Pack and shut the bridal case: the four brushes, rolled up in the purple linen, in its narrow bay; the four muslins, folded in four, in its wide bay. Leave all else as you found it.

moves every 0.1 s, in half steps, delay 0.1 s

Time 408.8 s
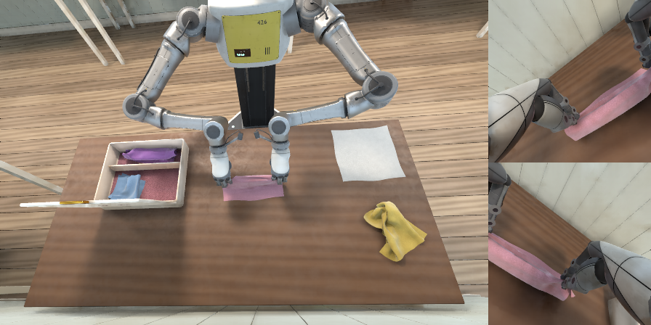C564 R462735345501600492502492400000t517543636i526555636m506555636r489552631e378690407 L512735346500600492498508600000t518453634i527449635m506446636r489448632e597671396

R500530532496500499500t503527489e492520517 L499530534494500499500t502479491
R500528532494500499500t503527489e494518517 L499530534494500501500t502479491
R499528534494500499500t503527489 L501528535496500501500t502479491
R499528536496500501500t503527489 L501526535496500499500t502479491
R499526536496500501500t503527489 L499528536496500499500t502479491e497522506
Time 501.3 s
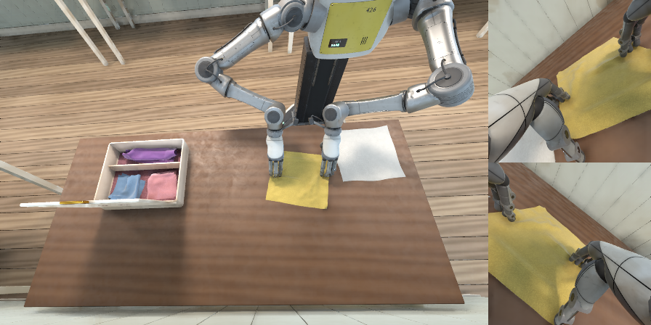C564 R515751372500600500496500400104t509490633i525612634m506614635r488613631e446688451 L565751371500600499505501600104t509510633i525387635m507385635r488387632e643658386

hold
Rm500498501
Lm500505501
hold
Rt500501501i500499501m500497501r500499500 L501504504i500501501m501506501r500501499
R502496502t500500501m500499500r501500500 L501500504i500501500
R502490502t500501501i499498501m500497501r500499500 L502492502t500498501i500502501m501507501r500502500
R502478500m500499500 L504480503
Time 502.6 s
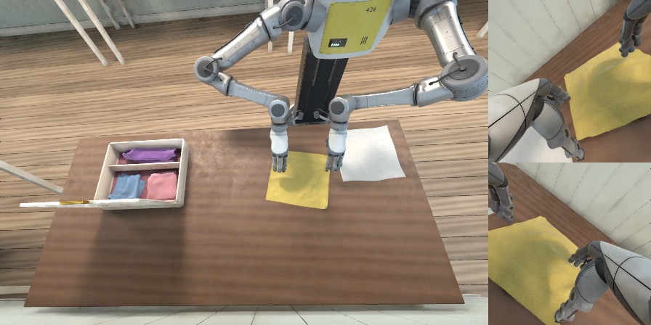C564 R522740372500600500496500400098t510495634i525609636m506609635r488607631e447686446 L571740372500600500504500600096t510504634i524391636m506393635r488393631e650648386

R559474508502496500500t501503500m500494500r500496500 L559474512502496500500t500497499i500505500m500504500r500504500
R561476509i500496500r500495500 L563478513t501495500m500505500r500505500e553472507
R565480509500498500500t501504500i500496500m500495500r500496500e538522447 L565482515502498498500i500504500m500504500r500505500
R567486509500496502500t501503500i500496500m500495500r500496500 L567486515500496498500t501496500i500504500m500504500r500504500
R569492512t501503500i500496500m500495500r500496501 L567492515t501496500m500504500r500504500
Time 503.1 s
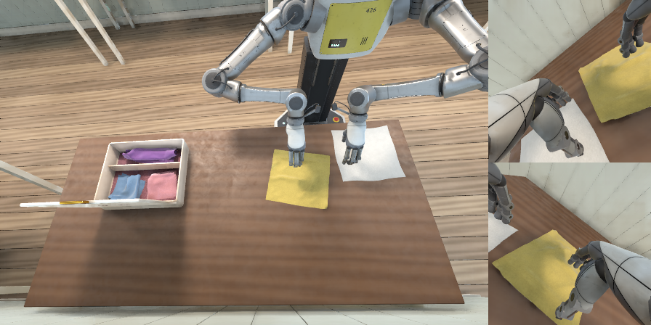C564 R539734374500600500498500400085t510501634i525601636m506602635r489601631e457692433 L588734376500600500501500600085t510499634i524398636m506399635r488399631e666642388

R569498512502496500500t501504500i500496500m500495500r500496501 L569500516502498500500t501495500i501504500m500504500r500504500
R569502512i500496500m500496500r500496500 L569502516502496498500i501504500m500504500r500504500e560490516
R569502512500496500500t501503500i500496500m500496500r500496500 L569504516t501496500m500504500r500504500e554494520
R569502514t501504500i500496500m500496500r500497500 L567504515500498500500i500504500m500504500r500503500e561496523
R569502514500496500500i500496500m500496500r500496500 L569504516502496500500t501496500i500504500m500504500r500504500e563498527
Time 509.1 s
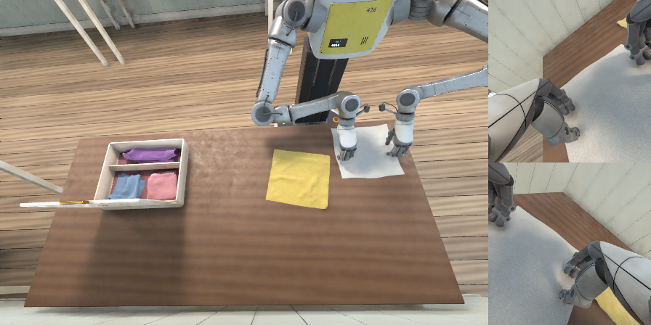C564 R589751382500600501506501400030t515526634i525572635m506572635r489572631e500715413 L638751384499600500495500600032t514475634i525427636m506427635r489428631e711652409

Rm500495500r500495500 Lt501496500i500506500m500505500r500505500
Rt501504500i500496500m500495500r500495500 Li500506500m500505500r500505500
Rt501504500i500494500m500495500r500495500 Lt501497500i500506500m500505500r500505500
R498504500t501504500m500495500r500495500 Lt501496500i500506500m500505500r500505500
Rt501504500i500495500m500495500r500495500 Li500506500m500505500r500505500
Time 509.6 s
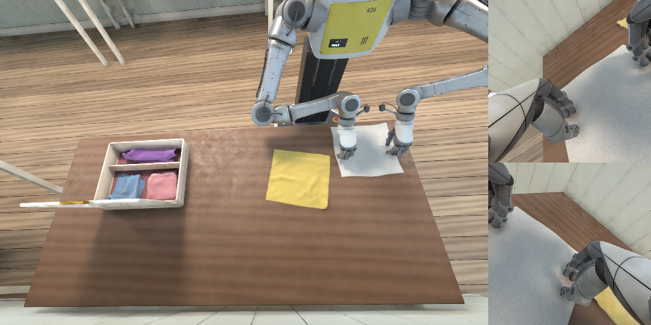C564 R589751382500600501506501400018t515531634i525565635m506565635r489565631e500715413 L638751384499600501494499600020t515470634i525434636m506434635r489435631e711652409

R500504502t501504500i500494500m500495500r500495500 Lt501496501i500506500m500505500r500505500
Rt501504500i500495500m500495500r500494500 Lt501496501i500506500m500505500r500505500
Rt501504501i500494500m500495500r500494500 Lt501496500i500506499m500505500r500506500
Rt501504501i500494500m500495500r500494500 Lt501494500i500506499m500505500r500506500
R500502502t501504500i500494499m500495500r500495500 Lt501494500i500506499m500505500r500506500
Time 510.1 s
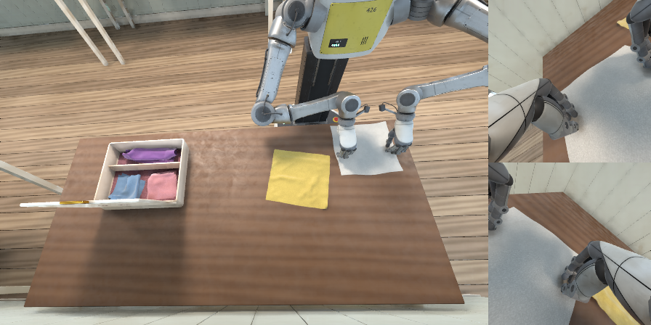C564 R589751382500600500506500400004t516537634i525557636m506557635r489556632e500715413 L638751384499600501494499600006t516464635i525443636m506442635r489443632e711652409

Rt501507500m500495500 L500504502t501494500m500505500
Rt501507499 Lt501493500m500505500
L500504502t501492499m500501499
Rt501507499 Lt501492498i499502499m500502499
L500504502t502484494i498507497m500506497
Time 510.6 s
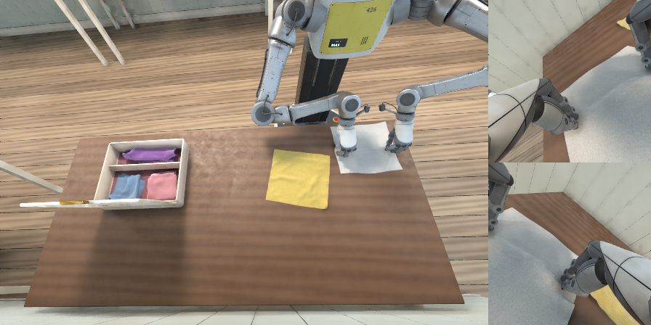C564 R589751382500600501506501400000t517542635i526552635m506552636r489551632e500715413 L638751385500600501495499600000t517460636i525448635m506445636r489449632e711652409

Rt501507500 Lt503477491i497510495m499509496
Rt501507498i499496499m500498499 Lt503476490i497512495m499508496
Rt502515495i497492497m500496498 Lt502478491
R498502502t503523491i496488495m499494497 Lt502479492
Rt503524490i496487494m499493496 L500502502t502480492i493510496
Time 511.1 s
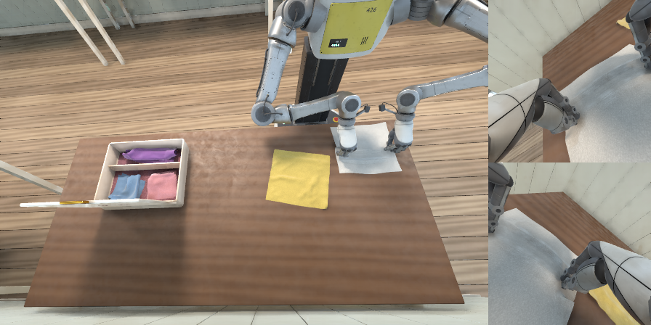C564 R589751382500600501506501400000t517545635i526553635m507551636r489551632e500715413 L638751385500600501495499600000t518454634i528450634m506450634r489449632e711652409

R500502502t503523490i496486494 L500504502t502480492
Rt502522490 Lt502480491
R500502502t502521491i493488495 Lt502480491i497514494
Rt502520491 Lt502479491
R500502500t502520491 L500502502t502479491
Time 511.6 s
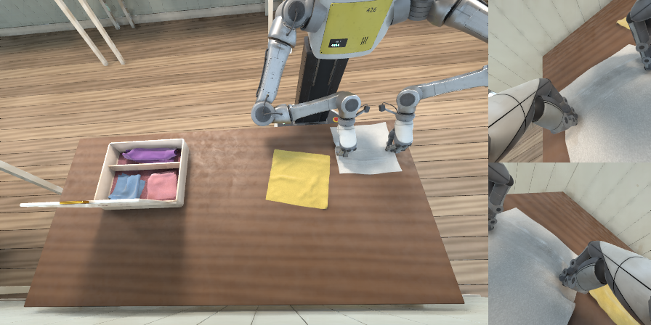C564 R589751382500600501506501400000t518549634i528552635m506550635r489551632e500715413 L638751385499600501495499600000t518454634i526448635m506450634r489449632e711652409

R500504500t502520491 Lt502480492i494510496
Rt502520491 L500504502t502480492
Rt502520491 Lt502480492
Rt502520491 Lt502480492i496514494
Rt502520491 Lt502480492
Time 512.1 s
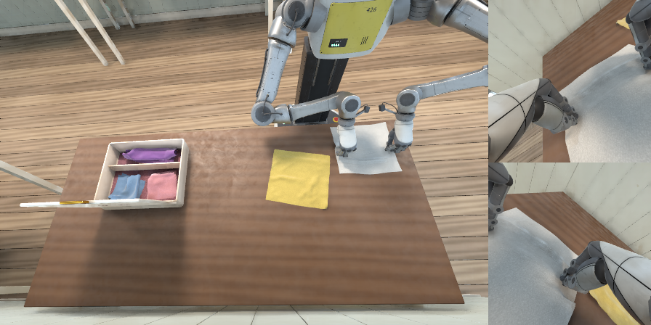C564 R589751382500600501506501400000t518549634i527553635m506549634r489551632e500715413 L638751385499600501495499600000t518454634i524446636m506450634r489449632e711652409

Rt502520491 Lt502480491
Rt502520491 Lt502479491
Rt502520491 Lt502479491
Rt502520491 Lt502479492
R500500502t502520491 L500502502t502479492
R500498502t502520491 L500500502t502479491
R500492502t502520491 L500494500t502479491
R500486502t502520491 L500486500t502479491
R498482502t502520491 L500480502t502479491
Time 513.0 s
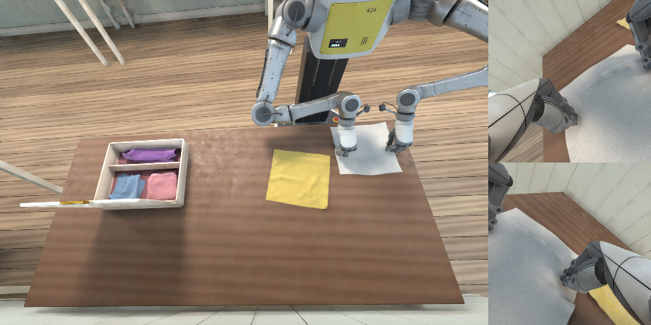C564 R589750382500600501506501400000t518549634i527553635m506549634r489551632e501715413 L638750384499600501494499600000t518455634i523446636m506450634r489449632e711651409

R500480502t502520491 L500480502t502479491
R500478502t500497501i497502500m501506501r500504500 L500480502t502479491
R500478500 L500478500500500498500t500495498i501503498m501497500r500496500
R500480500i498501500 L500478500t500495498
R500480502i500501500m500503501 L498482502t501492497i501504498m500498500r500496500e498482500
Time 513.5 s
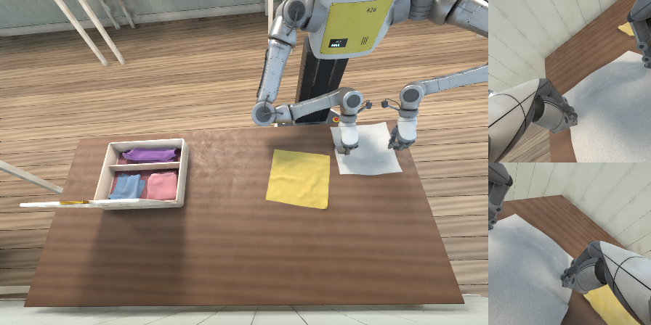C564 R589744382500600501506501400000t518545635i525554636m506553635r489555632e501713411 L638744384500600501495499600000t518455634i524446635m506448634r489447632e712646410

R500484502t500501499 L500484502t501486495i499506497m500501499e494482499
R500490500t500501499 L500490500t501493498i500502499m500500501
R500496502 L500496500t500498499i500499500m500499501
Rt501503499m500499500 Lt500499499i500498500
R498500502i500501500 L500500502t500500499i500498500
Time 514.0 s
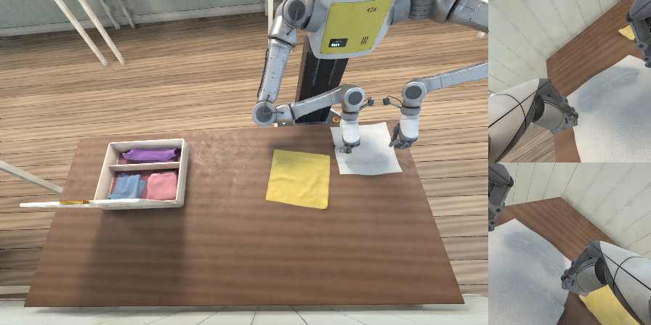C564 R589741382500600501506501400000t517543635i525553635m506555635r489555632e502712410 L638741384500600501495499600000t517456634i525447635m506447635r489445632e712644410

Lt501497499
Ri501502500 Li501499500
Rt501503499 Lt501496499i501498500
Rt500502499i501503500 Li501498500
hold
Lt501497499
Rt501503499
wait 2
Li500497500
Lt501497498
Li501497500
Ri501503500 Lt501498499i501497500
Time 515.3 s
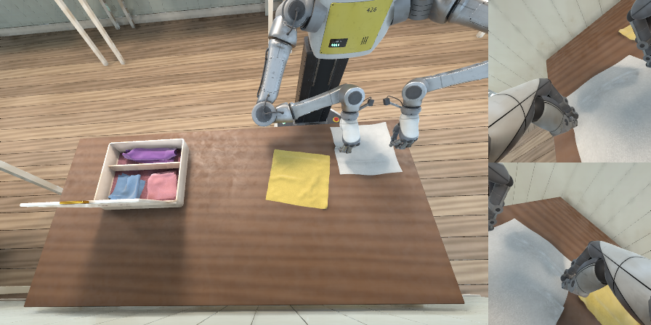C564 R589741382500600501506501400000t517543634i525553635m506554635r489555632e502712410 L638741384500600501495499600000t517457634i525447635m506446635r489445632e712643410

Ri501503500 Li501497500
Ri501503500 Li501497500
R499502504500502498500t500502499 L499500504i501497500
Rt500500499i502508502m500502500r500502500 Lt500500499i502492502m500498500r500498500
R499502506t500498499i501506501 L499502506t500502500i502490502m500496500r500497500
R499502508t499494500i501507500m500506500r500505500 L497502506t499507500i501490500m500492500r500493500
R499502510t499497500i501508501m500503500r500502500 L497502506498500500500t499504501i500493500m500496500r500497500
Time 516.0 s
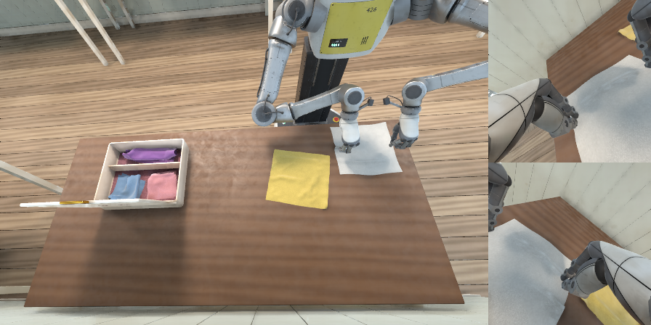C564 R589741382501600501505501400000t517542634i526555636m506556635r489557632e502713411 L638741385500600501494499600000t517459633i526443636m506444635r489442632e712644410

R499502508498502500500t499496500i500510501m500505500r500505500 L499502508498502500500t499505501i500493499m500494501r500495500
R501502508i499504500 L499502508t500502501i500496500
R501504510t499496500i499504499m500506500r500506500 L499504508t499504500i500494500m500494500r500494500
R499504510t500498500i499500498m500503500r500503500 L499504508t500501500i499499500m500498500r500497500
R499504508498502500500t499496500i500504499m500505500r500505500e501498496 L499502508498502500500t499504500i499496500m500495500r500495500
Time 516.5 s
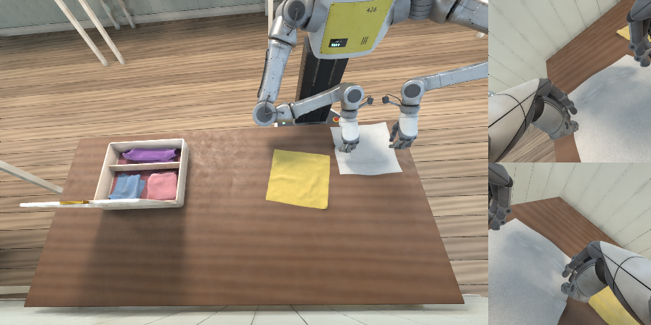C564 R589741385501600500504500400011t516536634i525565636m506563635r489564632e502714412 L638741386500600500495500600015t516465634i526434636m506435635r489435631e712645410

R499502508t500498500i500502500r500503500e501498496 L499502506t500501500i499499500m500498500r500498500
R499502508t499495500i500505500m500506500r500505500 L499504506t499504500i500496500m500495500r500495500
R499504510t500498500i499502500m500503500r500503500 L499504508t500501500i500500499m500499500r500499500
R499506510500502500500t499495500i499505500m500505500r500505500 L499504508t499503500i500497500m500496500r500496500
R499506510t500498500i500502500m500502500r500502500 L499504506498502500500t500501500i500499500m500499500r500499500
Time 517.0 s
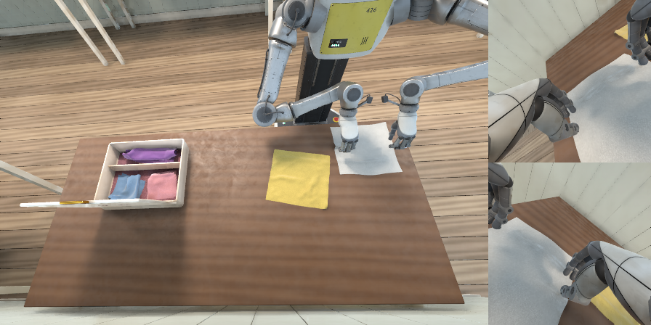C564 R589742386501600499503499400021t516532634i525569635m506569635r489570632e502715412 L638742388500600499496501600022t515469634i525431635m506431636r489430631e713647411

R499506508t499495500i500505500m500505500r500505500 L499506506t499504500i500495500m500496500r500496500
R499506508t500498500i500502500m500502500r500502500 L499508508t500501500i500499500m500499500r500499500
R499508508498502500500t499495500i500505500m500505500r500505500 L499508508t499504500i500496500m500496500r500496500
R499512508t500498500i500502500m500502500r500502500 L499510506t500501500i500499500m500499500r500499500
R499514508t499495500i500505500m500505500r500505500 L499512506t499504500i500496500m500496500r500496500
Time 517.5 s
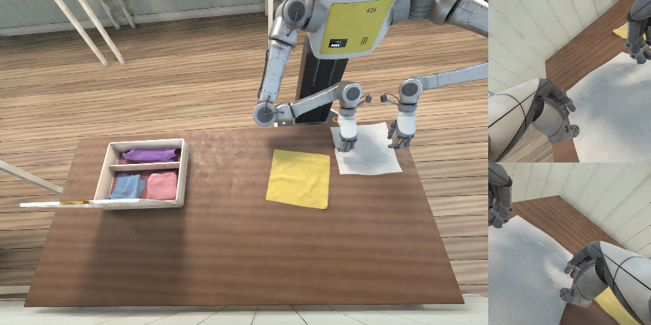C564 R589744388501600498501498400032t515527634i525575635m506575635r489575632e502717414 L638744389500600499497501600029t515472634i525427636m506427636r489426632e713649411

R499516508t500498500i500502500m500502500r500502500 L499516506t500501500i500499500m500499500r500499500
R499520506t499495500i500505500m500505500r500505500 L499520506t499504500i500496500m500496500r500496500
R499522504t499493500i500507500m500507500r500507500 L499522504t499506500i500494500m500494500r500494500
R499520504t499493500i500507500m500507500r500507500 L497520504t499509500i500491500m500491500r500491500
R499516504m500505500 L498516502t499508500i500492500m500492500r500492500
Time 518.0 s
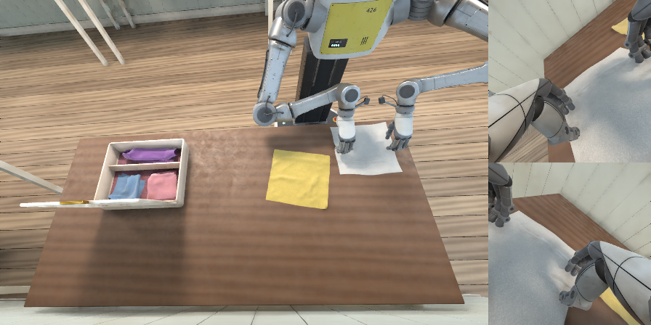C564 R589749389501600498501498400047t514520634i525583635m506582635r489583632e502719416 L638748390501600499497501600041t514478634i525421636m506421636r489420632e712654410

R500512502 L500512502e509518507
Re498496498 L500508502e512520512
hold
hold
hold
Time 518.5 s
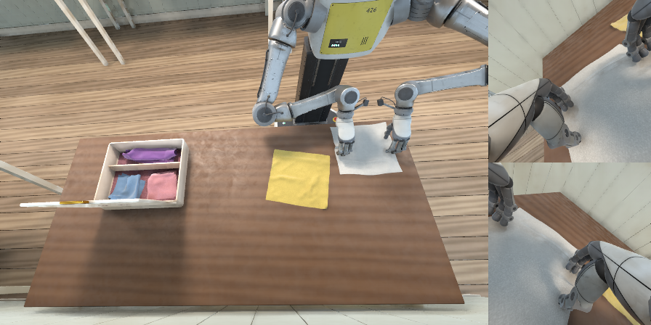C564 R589750390501600498501498400053t513517634i525585635m507586635r489586632e501718416 L638751390500600499497501600054t513484634i525414636m506414636r488414632e713657411

hold
R500502502
R500504502 L500502502
R500506502 L500504502
R500506502 L500506502
R500506502
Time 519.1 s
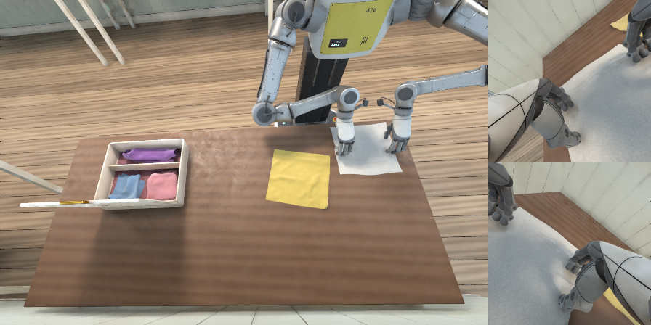C564 R589751390501600498501498400053t513517634i525585635m507586635r489586632e501719416 L638751390501600499497501600054t513484634i525414636m506414636r488414632e713657411

R498506502 L500506502
Rt500499500
R500506500t500499501
hold
Rt500499501
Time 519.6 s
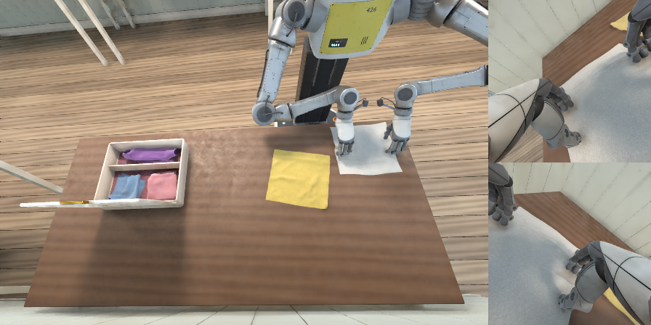C564 R589751389501600499501499400053t513516634i525585635m507586635r489586632e501719416 L638751390501600499497501600054t513484634i525414636m506414635r488414632e713657411

hold
Rt500502500i500498500m500498500r500498500 Lt501496500i500502500m500502500r500502500
Rt501505500i500495500m500495500r500495500 Lt501494500i500505500m500505500r500505500
R500506502r500495500 L500504502i500505500r500505500
R500504502i500495500m500495500r500494500 Lt501495500i500506500m500505500r500505500
Rt501505500i500495500m500495500r500494500 Lt501495500i500506500m500505500r500506500
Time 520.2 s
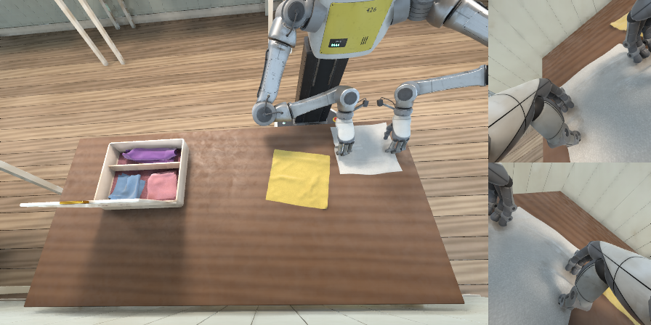C564 R589751390501600499501499400048t513517634i525581635m506582635r489582632e501719416 L638751390501600499497501600047t513481634i525418636m506418635r489418632e713657411

Rt501505500i500495500m500495500r500494500 Li500506500m500505500r500506500
Rt501505500i500495500m500495500r500494500 Lt501495500i500506500m500505500r500506500
Rt501505500i500495500m500495500r500494500 L500506500t501495500i500506500m500505500r500506500
Rt501506500i500495500m500495500r500494500 Lt501495500i500506500m500505500r500506500
Rt501506500i500495500m500495500r500494500 Lt501494500i500506500m500505500r500506500
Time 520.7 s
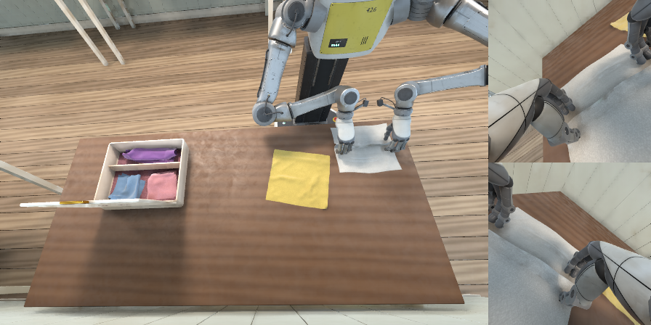C564 R589751390501600499501499400035t514522634i525573635m506574635r489572632e501719416 L638751390500600499497501600035t514477635i525428636m506426635r489427632e713657411

Rt501506500i500495500m500495500r500494500 L500504502t501494500i500506500m500505500r500506500
Rt501507500i500495500m500495500r500494500 Lt501493500i500507500m500505500r500506500
R498504500t501507500i500495500m500495500r500494500 Lt501493500i500507500m500505500r500506500
Rt501507500i500495500m500495500r500494499 L500506502t501493500i500507500m500505500r500506500
Rt501507500i500495500m500495500r500494499 Lt501493500i500507500m500505500r500506500
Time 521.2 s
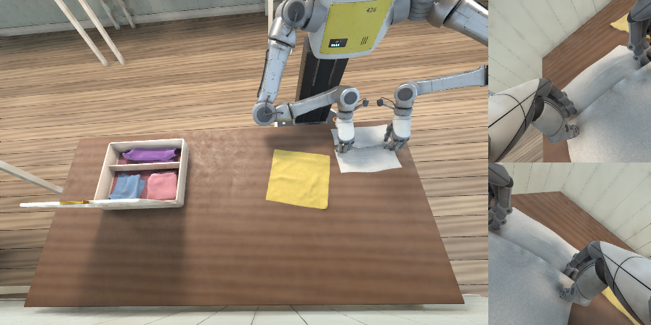C564 R589751390501600499501499400020t515530635i525565635m506566635r489562632e501719416 L638751390500600499497501600019t515470635i525437636m506434635r489437632e713658411

Rt501507500i500495500m500495500r500494500 Lt501493499i499507499m500505500r500506500
Rt501507500i500495500m500495500 Lt501492499i499508499m500505500r500506499
Rt501507500i500494500m500495500r500495500 Lt501493500i500507499m500505500r500506499
Rt501507500i500494500m500495500r500495500 L500504500t501494500m500505500r500505500
Rt501507499i500494499m500495500 Lt501493500i500503499m500506500
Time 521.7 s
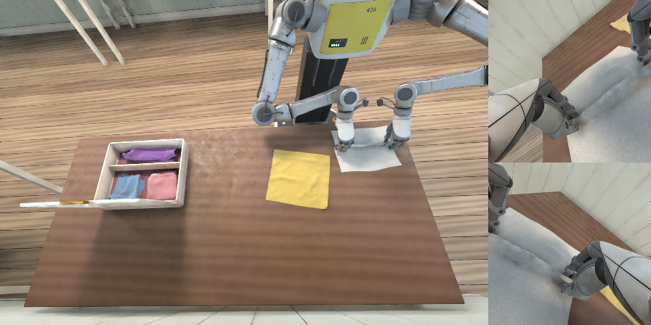C564 R589751390501600499501499400004t516538635i525557636m506558635r489554632e501719416 L638751390500600499497501600004t516464635i525447635m506441636r489446631e713657411

Rt501508500i500494499m500495500 L502506500t502491499m500506499
Rt501505499i499496499 Lt501495499m500506499
Rt502514496i498492497m500496498 Lt502486496i498505498m500503498
Rt503524492i496487495m499493496 L500506500t503478493i497510496m500506497
Rt504529489i496485494m499491496 Lt503472490i496513495m500507496
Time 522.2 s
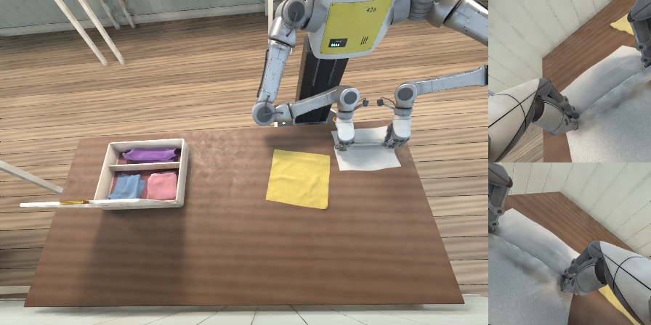C564 R589751389501600499501499400000t516539636i525555636m507555636r489551632e501719416 L638751390500600499497501600000t516462636i526447635m506446636r489448632e713657412

Rt504529489m499491496 Lt503474490
Rt503528489i496485494 Lt503475490i496514494m499508496
Rt504528489 Lt503476490
Rt504528489 L502504502500500500500t503476490
Rt503528489 Lt502478491i496506497
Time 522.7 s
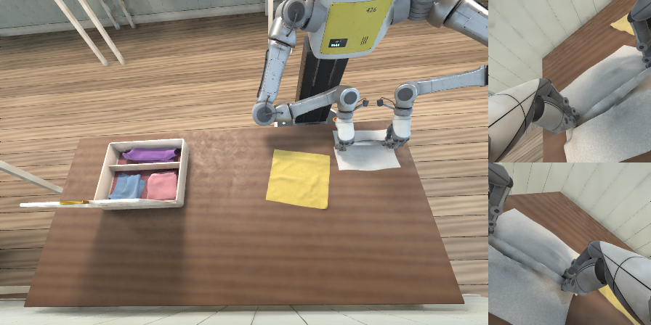C564 R589751389501600499501499400000t517540636i525554636m506555636r489551632e501719416 L638751390500600499497501600000t517456634i526453633m507445636r489448632e713658412

Rt503528489 Lt502478491
Rt503528489 Lt502478491
R500502502t503528489 L500502502t502478491
R500500502t503528489 L500500502t502477491
R498494500t503528489 L502494500t502477491i496509496
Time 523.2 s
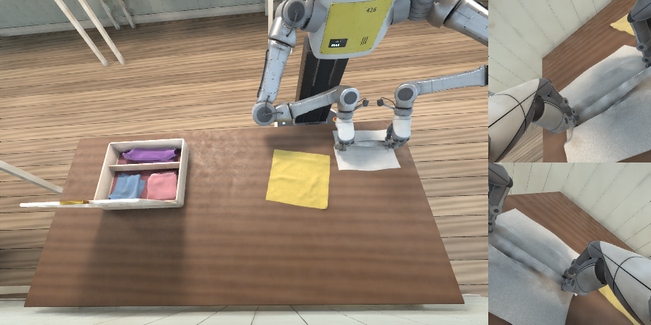C564 R589751389501600499501499400000t517540636i525554636m506555636r489551632e501719416 L638751390500600499497501600000t517456635i526451634m507445636r489448632e714657412

R498486500502498502500t503528489 L502486500t503477491
R498482500t503528489 L500480500502500500500t502477491
R500480500t503528489 L500480500t502478491
R500480500t503528489 L500480500t502478491
R498480500502500500500t503528489 L500480500500502500500t502478491
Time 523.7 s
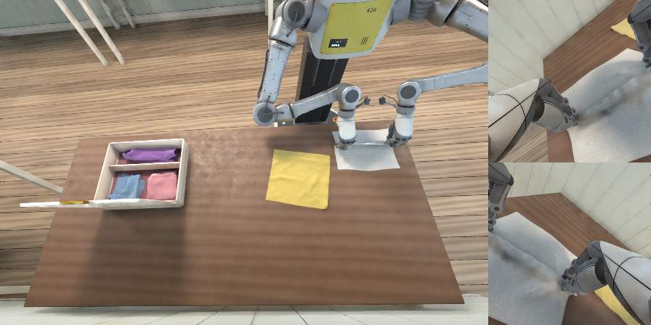C564 R589746389500600499502499400000t517540636i525554636m506555636r489551632e502717414 L638746390500600500497500600000t517456635i526451634m507445636r489448632e715653413

R498482500t503528489 L500480498502502500500t502478491
R500482500t503528489 L500482498t502478491e500474500
R500484500t503528489e504490488 L500486500t502478491
R500490500t503528489 L500490500t502478491
Rt503528489 L500496502t502478491
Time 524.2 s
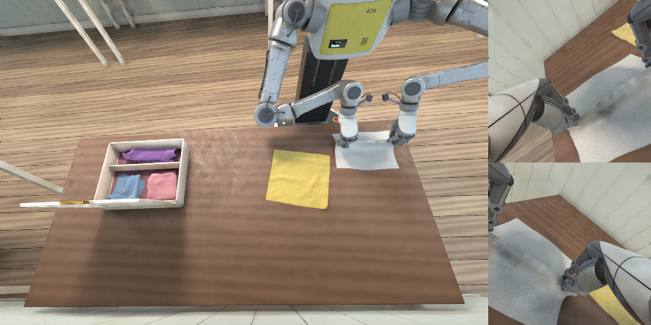C564 R589741388500600500502500400000t517540636i525554636m506555636r489551632e503715412 L638741389499600501498499600000t518455635i527451634m507445636r489448632e715648413

Rt503528489 Lt502478491
Rt503528489 Lt502478491
Rt503528489 Lt502478491
Rt503528489 Lt502478491
R498504502t503528489 L500504502t502478491
R498508502t503528489 L500508502t502478491
R498514502t503528489 L500514502t502478491
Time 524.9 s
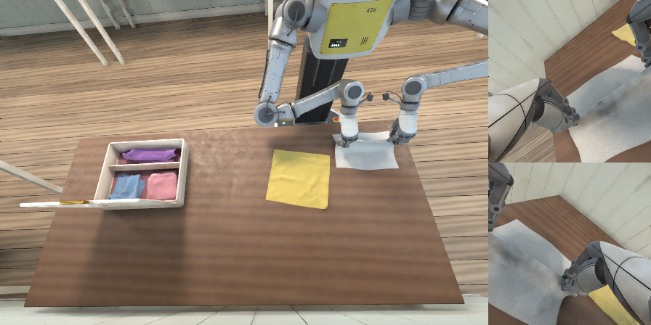C564 R589741388500600500502500400000t517540636i525554636m506555636r489551632e503715412 L638741389500600501498499600000t518455635i527451634m507445636r489448632e715648413

R498520502t503528489 L500520502t502478491
R498524502t503528489 L500524502t502478491
R498524502t503528489 L500524500498500500500t502478491
R500524502498500500500t503528489 L500526502t502478491
R500524502t503528489 L500524502498500500500t502478491i495509496
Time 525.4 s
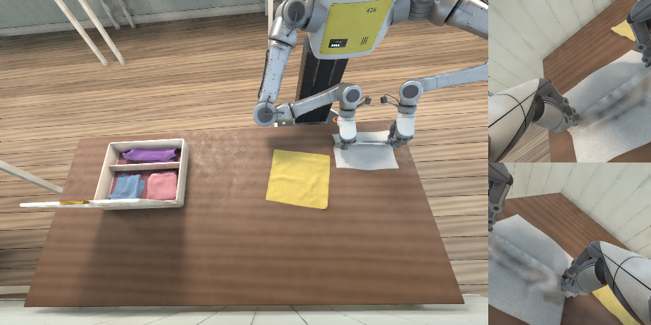C564 R589747388500600500502500400000t517540636i525554636m506555636r489551632e502718414 L638747389500600500498500600000t518455635i527451634m507445636r489448632e715654413

R498520502t503528489 L500520502t502478491
R498514500t503528489 L500514502t502478491
R498510502t503524491i498488495m500494496r500502500 L500510502t502482493i497508497m499506497r500499500
R498508502t502516495i499493497m500496497 L500510502t501489496i498503499m500504498r500498500
Rt501505498i500505501m500502499r500506500 Lt500499499i499495501m500498499r500494500
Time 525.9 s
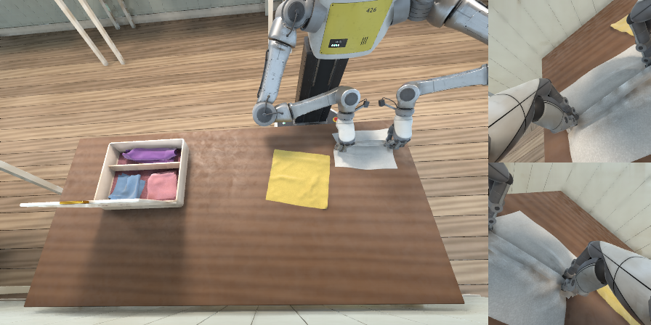C564 R589751388500600500502500400000t517541636i526554636m506556636r489552632e501719416 L638750389500600499498501600000t517455635i526450634m506445636r489448632e715657412

Rt500499499i499507500m500506499r500508500 Lt499505500i499492501m500494499r500492500
Rt499495499i499510499m500509499r500508500 Lt499509500i500487501m500491498r500492500
Rt499494499i499509498m500509499r500508500 Lt499509500i501484500m500492498r500492500
Rt499494499i499508499m500504500 Lt499508500i500482499m500496500
Rt499495499i500501500 Lt499505500i500488498m500501500r500498500
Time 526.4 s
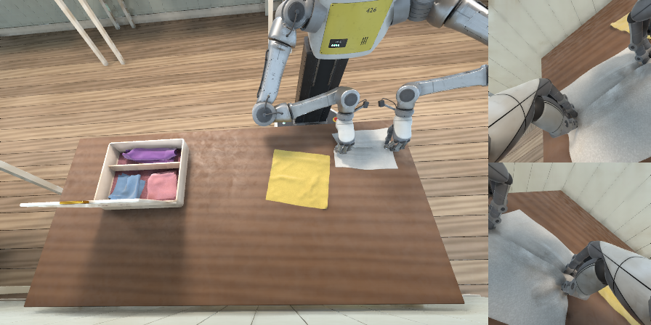C564 R588751388500600500502500400012t516538634i525566635m506565635r489563631e501719416 L638751389500600500498500600011t516462634i525436635m506434635r489437631e714657412

Rt499494500i500501501m500501501r500504500 Lt499507500i499498500m500499501r500497500
Ri500501501m500503500r500504500 Lt499508500m500497500r500496500
Ri500503500m500504500r500505500 Lt499509500i500502501m500495500r500495500
Rt500500501r500503500 Lt499507500m500495500r500496500
Rt500497500i500506500m500504500r500504500 Lt499506500i500498500m500495500r500495500
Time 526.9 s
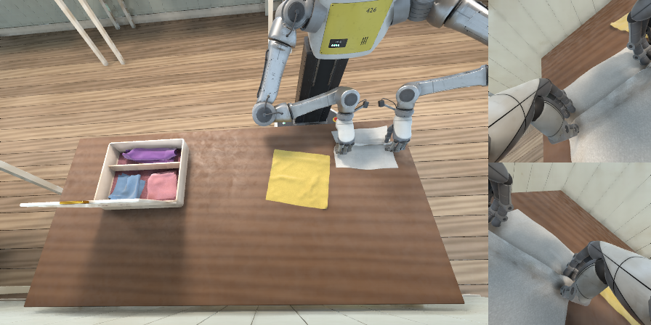C564 R588751388500600500502500400021t515532634i525568635m506569635r489569631e501719416 L638751389500600500498500600025t515472634i525430635m506432635r489431631e714657412

Ri500504500r500503500 Lt500502500i500497500
Ri500502500 Lt500497500
Lt500497500i500501500m500500501r500501500
Lt501492499i500505499m500502500r500505500
Rt500498500i500501500m500502500r500502500 Lt501488498i499508498m500504499r500506500
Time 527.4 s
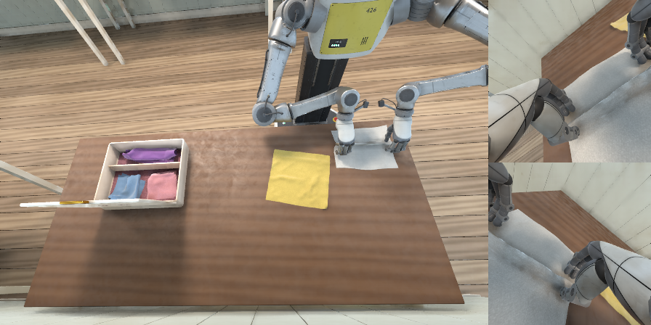C564 R589751388500600500502500400027t515529634i525572635m506572635r489572631e501719416 L638751389500600500498500600028t515473634i525428635m506428635r489428631e714657412

Rt500497500i500502500m500503500r500503500 Lt500491498i500505499m500502499r500504500
Lt499500500i500498500m500498500r500497500
Ri500502500 Lt498509502i501492502m500495501r500493500
Lt498510502i500491501m500495501r500492500
hold
